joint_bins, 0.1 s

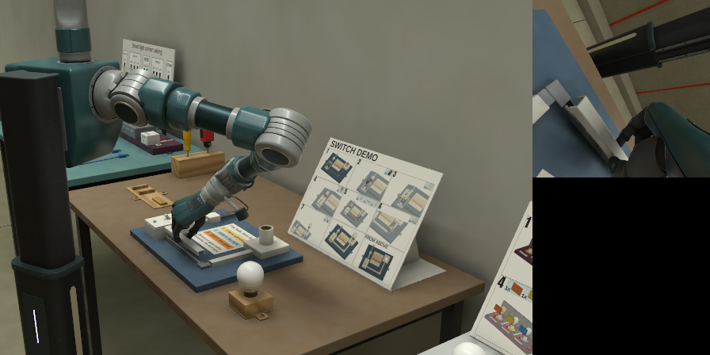R joints 30 81 -76 128 108 -49 -139, 224 -150 41, 26 46 -85, -87 50 0, 6, tips 15 31 124, 16 60 125, 7 45 63, -10 43 56, -22 42 51. Torso joints 776. Base. Camera -1007 -1050 688, 84 45 -31, 47 -88 -1

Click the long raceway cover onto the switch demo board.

128 128 128 128 128 128 128 0 128 126 129 127 131 129 128 128 128 128 128 128 128 128 128 128 128 128 128
